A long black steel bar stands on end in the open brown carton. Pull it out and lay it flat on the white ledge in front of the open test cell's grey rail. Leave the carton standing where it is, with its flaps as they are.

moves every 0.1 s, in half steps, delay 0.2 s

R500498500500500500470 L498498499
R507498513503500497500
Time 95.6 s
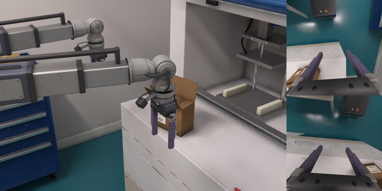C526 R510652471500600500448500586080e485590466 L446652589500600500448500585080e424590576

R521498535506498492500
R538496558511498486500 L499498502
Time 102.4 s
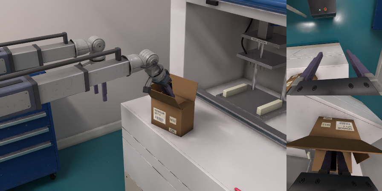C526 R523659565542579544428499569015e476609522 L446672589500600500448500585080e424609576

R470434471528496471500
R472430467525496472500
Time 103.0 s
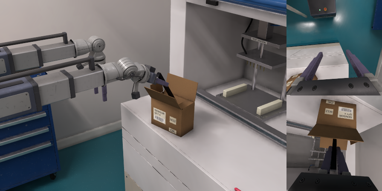C526 R517639555561548563426505567015e458609502 L446672589500600500448500585080e424609576

R517436460501498460500
R515444468496498461500
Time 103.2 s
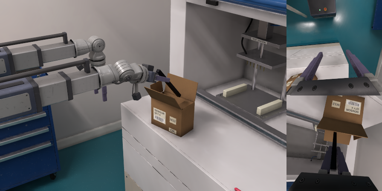C526 R519631550567535565427517567015e456609497 L446672589500600500448500585080e424609576

R512456476490496464500
R507476485481492469500
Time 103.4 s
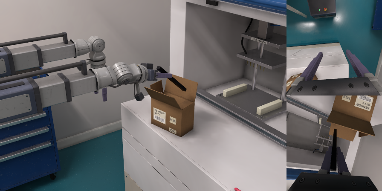C526 R521627547571528565429525566015e455609494 L446672589500600500448500585080e424609576

R508494491474488474500
R508512493469488481500
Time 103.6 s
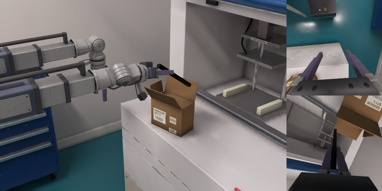C526 R522624545572524565431537562015e455609492 L446672589500600500448500585080e424609576

R509526495466488485500
R514534498465488490500
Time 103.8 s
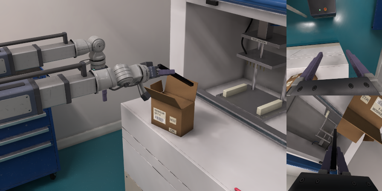C526 R523626545571526566431549554015e456609492 L446672589500600500448500585080e424609576

R521538499464488494500
R528542500463490496500
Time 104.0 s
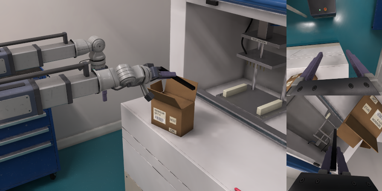C526 R524630545569533565431558544015e459609492 L446672589500600500448500585080e424609576

R536542500463490496500
R538540500463492496500
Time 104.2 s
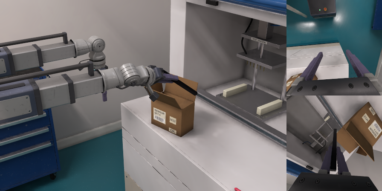C526 R527635545567541562431564533015e463609494 L446672589500600500448500585080e424609576

R542540495463492496500
R544538489461492497500
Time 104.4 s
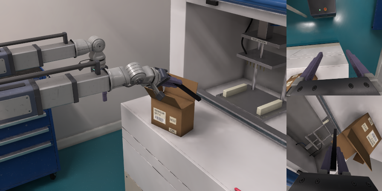C526 R532639545565548558431569521015e469609497 L446672589500600500448500585080e424609576

R549536483461494497500
R549534478463496498500
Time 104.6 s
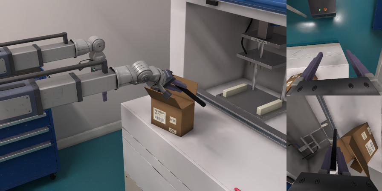C526 R537644544564556553431572509015e474609499 L446672589500600500448500585080e424609576

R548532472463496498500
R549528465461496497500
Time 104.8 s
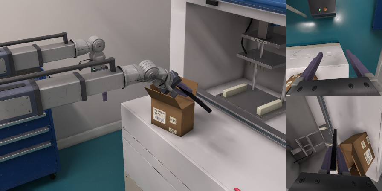C526 R542648542564562546431572498015e480609502 L446672589500600500448500585080e424609576

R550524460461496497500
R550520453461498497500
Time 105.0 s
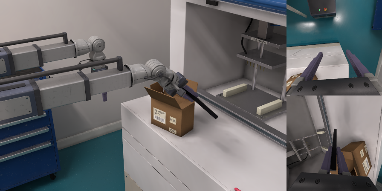C526 R548652538563568537432572486015e485609503 L446672589500600500448500585080e424609576

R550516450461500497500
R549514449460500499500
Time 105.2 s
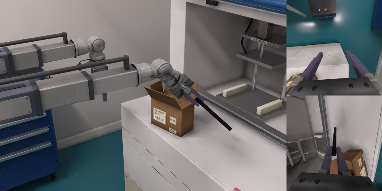C526 R553654534564572528432570475002e491609505 L446672589500600500448500585080e424609576

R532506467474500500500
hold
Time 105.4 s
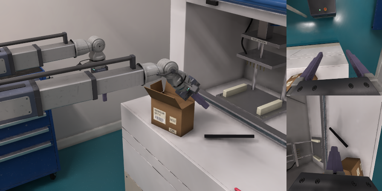C526 R560656527564575516433565464000e496609506 L446672589500600500448500585080e424609576

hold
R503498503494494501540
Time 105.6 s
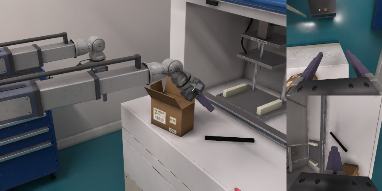C526 R560656527564575515433564463000e497609507 L446672589500600500448500585080e424609576

R511502506489486501540
R517506511483478502540
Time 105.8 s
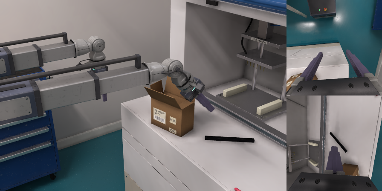C526 R560656527564576515434564461000e498609507 L446672589500600500448500585080e424609576

R518508512480472502540
R521508512478470502540
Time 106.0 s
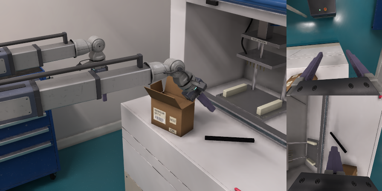C526 R562657528562577515436561452001e501609508 L446672589500600500448500585080e424609576

R521508512478470502538
R521508512478470502500
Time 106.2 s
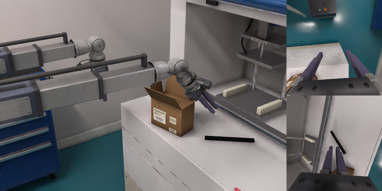C526 R565658529560579515442556441019e504609509 L446672589500600500448500585080e424609576

R521508512478470502500
R521508512478470502500
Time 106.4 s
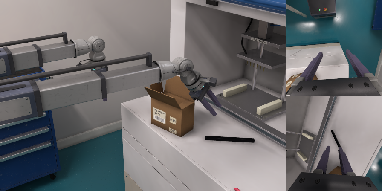C526 R567660531557581515448550430037e508609510 L446672589500600500448500585080e424609576

R521508512479470504500
R521508509479470504500
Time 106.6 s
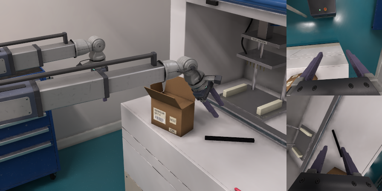C526 R570661532555582514456543421048e512609512 L446672589500600500448500585080e424609576

R521508509478470502500
R521506509478470502500
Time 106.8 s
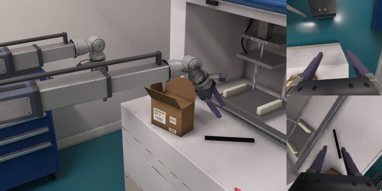C526 R572662533552584514465536413048e517609514 L446672589500600500448500585080e424609576

R520506511479470504500
R521506509479470504500
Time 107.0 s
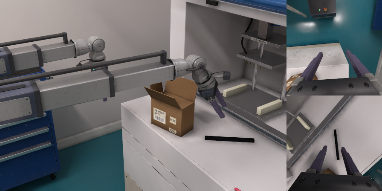C526 R574663534550586512475528407048e520609516 L446672589500600500448500585080e424609576

R521506509479470504500
R521504509478470502500
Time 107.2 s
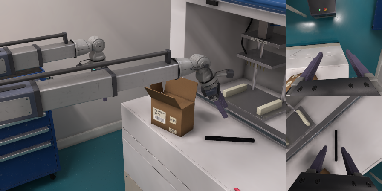C526 R577664535547587511485520403048e524609518 L446672589500600500448500585080e424609576

R521504509479470504500
R518502507482474503500
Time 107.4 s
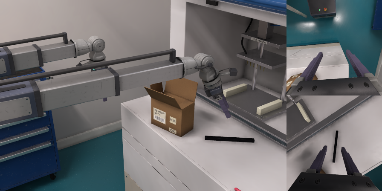C526 R579665536545589509496512401048e528609520 L446672589500600500448500585080e424609576

R515502504486480502500
R507498503492486501500
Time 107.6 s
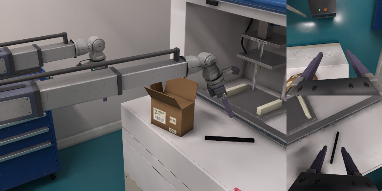C526 R582666537543590507506505400048e532609522 L446672589500600500448500585080e424609576

R503498500494492501500
R498496499497496500500
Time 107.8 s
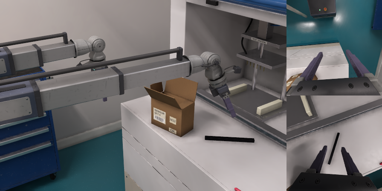C526 R583666538542590506511502401048e533609523 L446672589500600500448500585080e424609576

R498496499498498499500
hold
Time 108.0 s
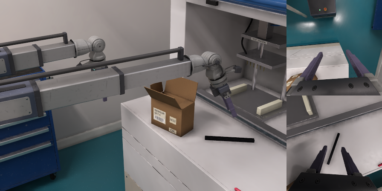C526 R583666537542591506513500401048e534609523 L446672589500600500448500585080e424609576

hold
hold
R498498499
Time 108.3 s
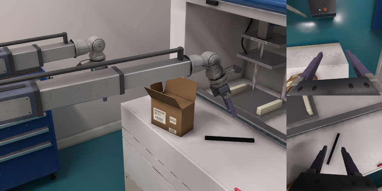C526 R583666538542590506513500401048e534609523 L446672589500600500448500585080e424609576

R497504497e501508498 L498504499e500508500
R497518497e501520498 L498518499e500520500
R498534499e501536498 L498534499e500536500
R500546500e504544501 L498546499e500544500
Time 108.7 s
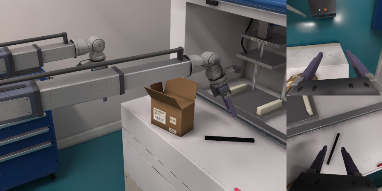C526 R583667537542590506513500401048e533611523 L446673589500600500448500585080e424611576

R500554500e509546502 L498556499e500546500
R498556499e507546501 L497558500e500546500
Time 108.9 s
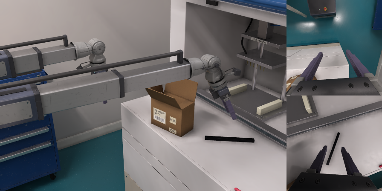C526 R583671537542590506513500401048e534615523 L446677589500600500448500585080e424615576

R497552500e503546500 L497556500e500546500
R497552500e500546500 L497556500e500546500
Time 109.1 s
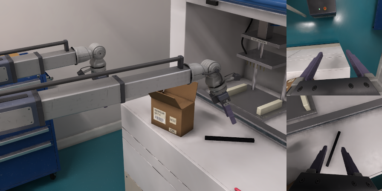C526 R583678537541591505513500401048e535620523 L446683589500600500448500585080e424620576

R497552500e500544500 L498556499e500544500
R498550499e501544498 L498554499e500544500
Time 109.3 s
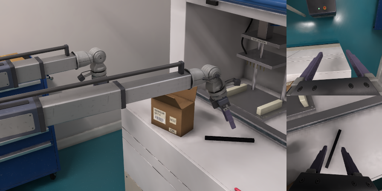C526 R583682537541591506513500401048e535626523 L446687589500600500448500585080e424626576

R498550499e501544498 L498554499e500544500
R498552499e501544498 L498556499e500544500
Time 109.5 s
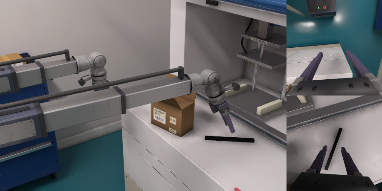C526 R583687538541591505513500401048e535630523 L446692589500600500448500585080e424630576

R498548499e500546500 L498552499e500546500
R498538499e494544498 L498542499e500544500
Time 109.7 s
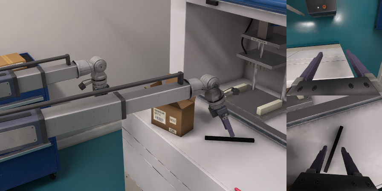C526 R583691537541591506513500401048e534635523 L446697589500600500448500585080e424635576

R497522500e494528498 L498526499e500528500
hold
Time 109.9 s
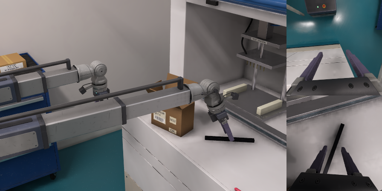C526 R583696537542591506513500401048e534640523 L446702589500600500448500585080e424640576

hold
L500496500
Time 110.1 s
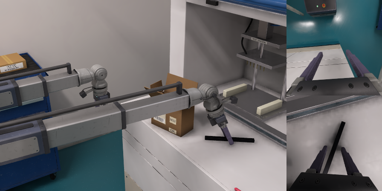C526 R583698537543590506513500401048e533642523 L446704589500600500448500585080e424642576

hold
hold
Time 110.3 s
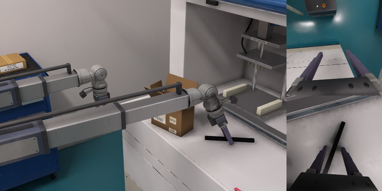C526 R583698537543590506513500401048e533641523 L446704589500600500448500585080e424641576

R497498500500500500460
R497498500499500502460
R497498500499500502460
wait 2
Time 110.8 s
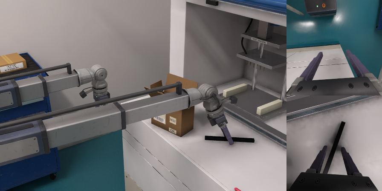C526 R583698537543590505513500401048e534641523 L446704589500600500448500585080e424641576

R498498496500500500460
R499498494500500500467
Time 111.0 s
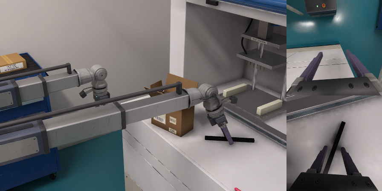C526 R583698538543590506513500401038e533641524 L446704589500600500448500585080e424641576

hold
R500498500
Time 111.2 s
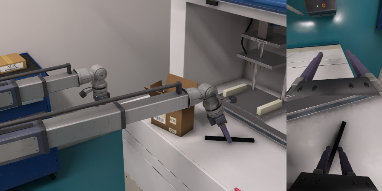C526 R583698538543590506513500401021e533641523 L446704589500600500448500585080e424641576

hold
hold
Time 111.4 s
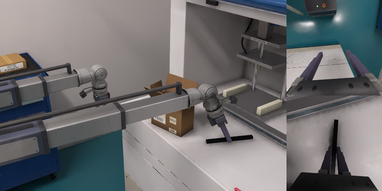C526 R583698537543590506513500401015e533641523 L446704589500600500448500585080e424641576

hold
R500492500 L499492502
R500480500e503482500 L499480502e500482500
R500464500e502468501 L498466499e500468500
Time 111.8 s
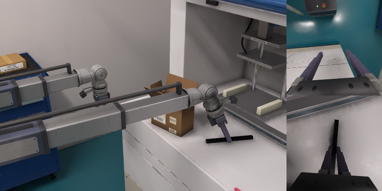C526 R583698537543590506513500401014e533641523 L446704589500600500448500585080e424641576

R497456500e500462500 L497458497e500462500
R496462499e498468499 L497464497e500468500
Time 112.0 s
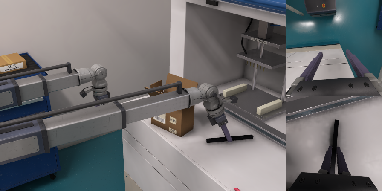C526 R583695537542590506513500401014e534638523 L446701589500600500448500585080e424638576

R496478499
hold
